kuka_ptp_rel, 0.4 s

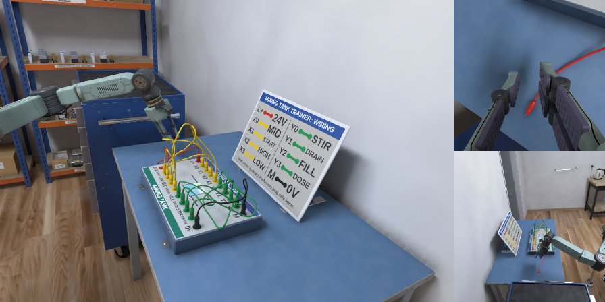R joints -40 91 74 91 96 83 39, 847 -96 106, 33 -22 -92, -94 -4 -33, 25. Torso joints 582. Base. Camera 195 -956 560, 68 59 -43, 68 -73 6

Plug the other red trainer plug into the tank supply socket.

PTP_REL {A1 11.03, A2 7.30, A3 9.00, A4 -17.53, A5 -1.81, A6 14.22, A7 20.49}
